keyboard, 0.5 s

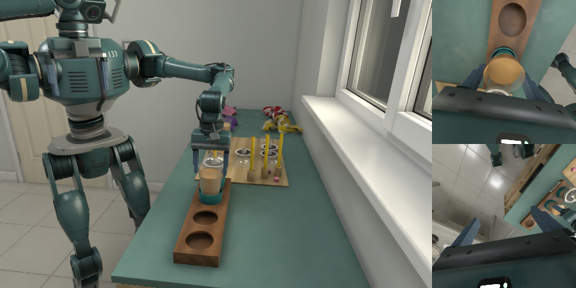R -339 139 746, 0 100 0, 76 0 65, 110. L -10 392 805, -1 100 0, -99 -1 13, 77. Base. Camera 530, 1 36 93, 100 -1 0

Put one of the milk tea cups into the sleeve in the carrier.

L> f23 x14
